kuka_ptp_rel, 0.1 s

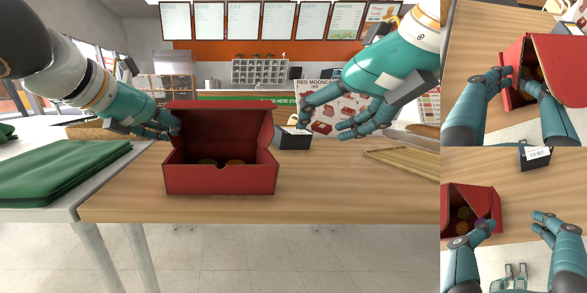R joints 74 73 -60 137 -131 80 2, 465 -191 162, 66 5 -75, -8 -99 -14, 58, tips 0 -38 146, 12 37 146, -12 37 147. L joints 56 58 -51 129 -153 68 -17, 516 113 136, 76 -30 -58, -25 -95 16, 0, tips 0 8 145, 12 -8 146, -12 -9 145. Torso joints 477. Base. Head 0 22. Camera 201 0 229, 93 0 -38, 0 -100 0

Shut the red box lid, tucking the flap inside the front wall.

R: PTP_REL {A1 3.70, A2 -3.39, A3 0.30, A4 -4.53, A5 5.69, A6 6.61, A7 2.89}
R: GRIP(59.1)
L: PTP_REL {A1 -0.02, A2 0.03, A3 0.01, A4 -0.04, A5 0.02, A6 -0.07, A7 -0.02}
